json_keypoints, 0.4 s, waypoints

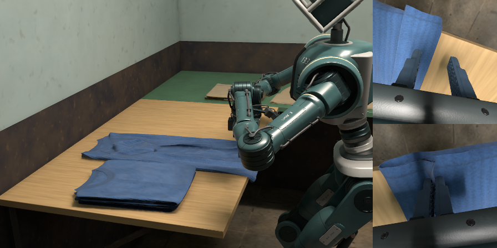R 303 -97 817, 0 -2 -100, -3 100 -2, 5. L 308 155 898, 0 -9 -100, -3 100 -9, 40. Base. Camera 118 1576 1489, 24 -91 -33, -97 -25 -3
{"right": {"points": [302.6, -94.5, 937.1, 303.4, -109.1, 817.3, 302.6, -84.6, 816.8]}, "left": {"points": [307.5, 166.2, 1017.5, 307.0, 184.6, 895.2, 308.7, 125.2, 900.8]}, "base": [0.0, 0.0, 0.000]}

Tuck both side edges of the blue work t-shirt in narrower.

{"right": {"points": [301.4, -95.2, 942.3, 303.1, -106.6, 822.4, 302.6, -86.6, 822.2]}, "base": [0.2, 0.0, 0.000]}
